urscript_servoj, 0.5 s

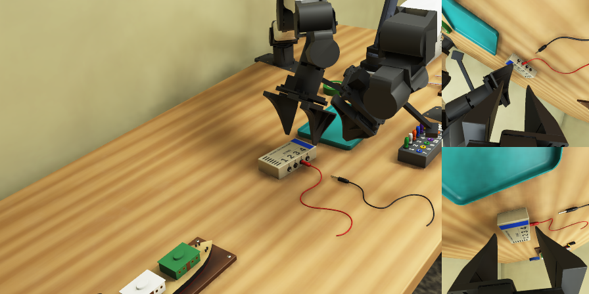R joints 53 64 24 71 113 47, 427 124 52, 51 3 -86, -3 100 2, 75. L joints -10 27 79 80 39 -73, 431 260 118, 7 -78 -62, 88 35 -33, 45. Camera 1193 852 629, -52 -70 -49, -77 63 -8
servoj([0.9212, 1.1178, 0.4140, 1.2402, 1.9667, 0.8199]) # right
rq_move(1) # right
servoj([-0.1827, 0.4788, 1.3726, 1.3993, 0.6772, -1.2795]) # left
rq_move(102) # left

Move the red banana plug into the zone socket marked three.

servoj([0.9212, 0.8735, 0.8071, 1.1079, 1.9667, 0.8172]) # right
rq_move(3) # right
